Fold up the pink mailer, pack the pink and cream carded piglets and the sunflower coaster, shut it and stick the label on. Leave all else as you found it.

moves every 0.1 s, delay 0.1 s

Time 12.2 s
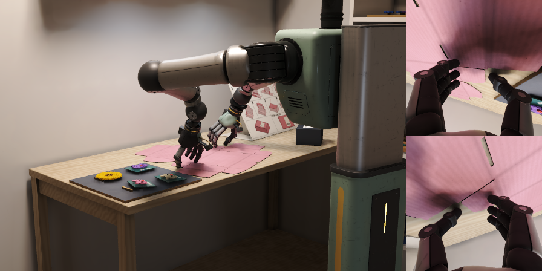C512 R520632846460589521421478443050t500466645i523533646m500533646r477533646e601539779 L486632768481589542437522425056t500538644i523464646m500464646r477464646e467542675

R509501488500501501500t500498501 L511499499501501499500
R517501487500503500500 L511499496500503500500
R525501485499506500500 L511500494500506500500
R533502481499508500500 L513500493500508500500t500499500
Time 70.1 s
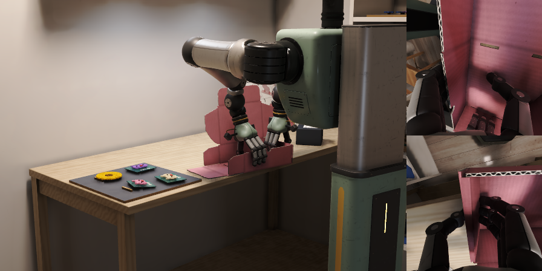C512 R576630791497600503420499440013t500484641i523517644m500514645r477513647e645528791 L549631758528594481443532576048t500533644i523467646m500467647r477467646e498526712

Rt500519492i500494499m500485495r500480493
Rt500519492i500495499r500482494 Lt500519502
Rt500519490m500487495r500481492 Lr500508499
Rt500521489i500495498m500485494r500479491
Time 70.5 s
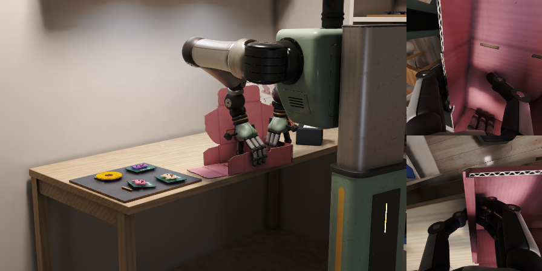C512 R576630791497600503420499440004t500487642i523510643m500508645r477507647e645528791 L549631758528594481443533575048t500533644i523467646m500467647r477467646e498526712

Rt500523488i500494498
hold
Rt500524487m500484493r500478490
R499501499503501496500 L498503499t500519503
R499501499506501492500 L498496499
R499501499505498492500 L499486498t500517502
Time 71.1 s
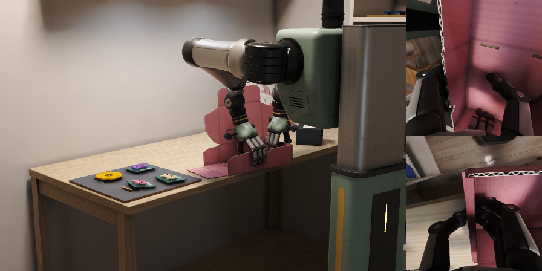C512 R576630791498600505420502441003t500487642i523510643m500508646r477506648e644527791 L549631758528594480443533575050t500534644i523467646m500467647r477468647e498526712

R500501499502494495500 L500475496t500514500r500506499
R501501499501492498500t500525486i500492497r500481491 L497461492500498499500t500488498i500504499m500504499
R501501499501492500500 L489452486502497499500t500469494i500511498m500511498r500508498
R501501499501493500500 L480458479506492497500t500457488i500517496m500517496r500514496e458476461
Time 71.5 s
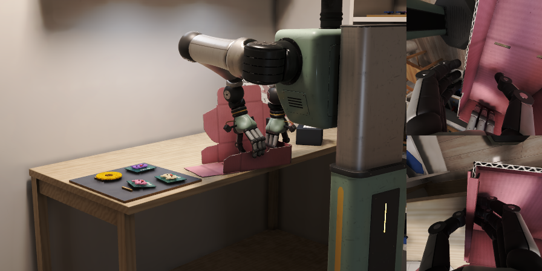C512 R576630791505599509424509435004t500486642i523512644m500507646r477503647e638526791 L548621756529594480442533574063t500549646i523468646m500467646r477473646e495520709

R500501500501494499500i500489496r500484492 L475472473511485494500t500497499i500496501m500496501r500491501e444488442
R499501500500494499500 L473483470515480492500t500509502m500491502
R498501501500493499500 L474490470516479492500r500486503
R498501502501492500500 L474495472516479491500
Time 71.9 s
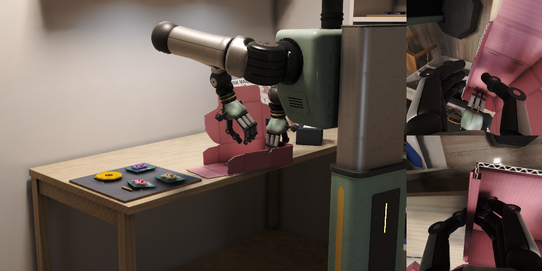C512 R576630792504599510430510429004t500486642i523512644m500507646r477503647e639526791 L538607747537593502430526566037t500526643i523472646m500472646r477473646e473514685

R498501503501492500500 L473498475517479490500
R499501503501492500500 L471505482516480487500
R499501502500492500500 L467512492515483483500
R499501502500493499500t500526485i500489495m500485494 L462521502514485480500
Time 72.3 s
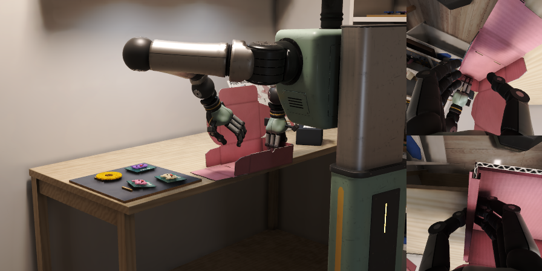C512 R575630793502599510439510421004t500486642i523512644m500507646r477503647e639526791 L525607737545580540415525545049t500534645i523467647m500467647r477467647e458529641

R499501502501494499500 L459528509513488477500e502529462
R499502501501495500500 L468524509510493482500
R500504501 L484512505505497492500
R501504500500499500500
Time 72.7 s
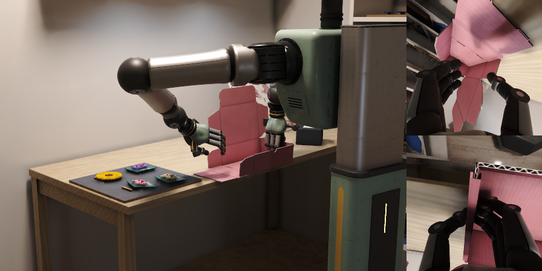C512 R575630793502599511445510417004t500486642i523512643m500507646r477503647e639526791 L510617740556558559417542538049t500534645i523467647m500467647r477467647e459538630

hold
hold
hold
L497509519501502500500
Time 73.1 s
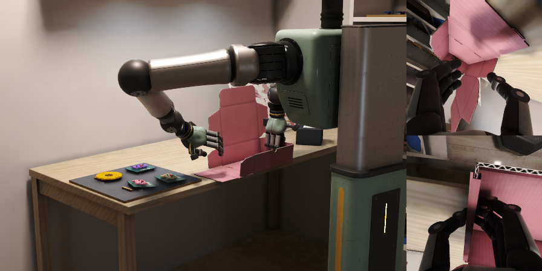C512 R575630793502599511445510417004t500486642i523512643m500507646r477503647e639526791 L510617740556558559417542538049t500534645i523467647m500467647r477467647e459538630

L497517536501504501500
L516513531
L537505516499499500500
L545498504497491498500e502507512
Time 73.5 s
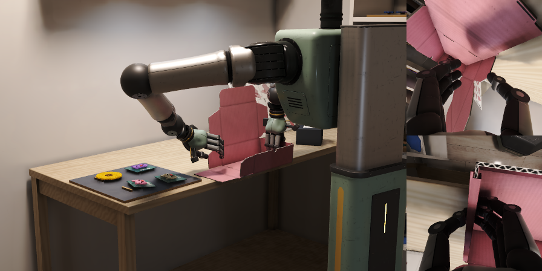C512 R575630794502599511445510417004t500486642i523512643m500507646r477502647e639526791 L513622751558558558418541540049t500534644i523467647m500467647r477467647e459541642

R500504498 L545495501494483496500
L535494504492476494500
L528495511492474492500
L527496521493476493500
